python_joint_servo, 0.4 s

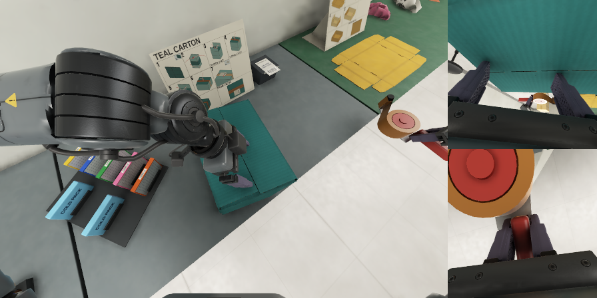R joints 103 58 -139 23 -54 52 -135, 524 -765 88, 40 7 -91, 46 -88 13, 26. L joints 116 32 -88 124 -55 21 108, 353 -48 251, 0 -55 -83, 100 0 0, 94. Torso joints 357. Base. Head 0 64. Camera 222 0 599, 44 0 -90, 0 -100 0
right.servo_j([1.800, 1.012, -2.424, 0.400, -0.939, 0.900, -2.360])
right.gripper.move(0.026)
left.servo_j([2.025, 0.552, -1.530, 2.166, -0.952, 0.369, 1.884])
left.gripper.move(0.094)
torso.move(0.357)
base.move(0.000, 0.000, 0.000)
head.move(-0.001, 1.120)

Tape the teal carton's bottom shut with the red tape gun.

right.servo_j([1.803, 1.017, -2.421, 0.401, -0.940, 0.903, -2.362])
right.gripper.move(0.000)
left.servo_j([2.021, 0.663, -1.546, 2.177, -0.994, 0.385, 1.834])
base.move(-0.020, -0.015, -0.060)
